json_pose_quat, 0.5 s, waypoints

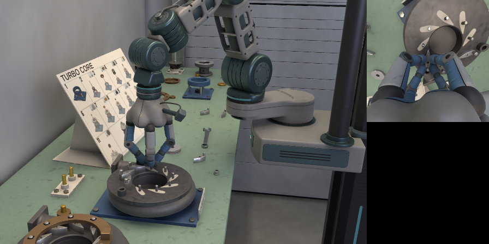R 418 372 98, 0 0 -100, 95 31 0, 14, tips 0 -16 158, 17 0 158, 0 17 157, -17 0 157. Base. Camera 160 1299 555, 17 -92 -35, -98 -19 1
{"arm": {"position": [0.418, 0.372, 0.098], "rotation": [0.001, 0.589, 0.808, 0.002], "gripper": 0.014, "thumb": [0.000, -0.016, 0.158], "index": [0.017, 0.000, 0.158], "middle": [0.000, 0.017, 0.157], "ring": [-0.017, 0.000, 0.157]}, "base": [0.000, 0.000, 0.000]}

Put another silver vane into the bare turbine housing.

{"arm": {"position": [0.419, 0.372, 0.087], "rotation": [0.002, 0.589, 0.808, 0.001], "gripper": 0.000, "thumb": [0.000, -0.006, 0.153], "index": [0.000, -0.001, 0.150], "middle": [0.001, 0.004, 0.151], "ring": [-0.003, -0.001, 0.150]}}
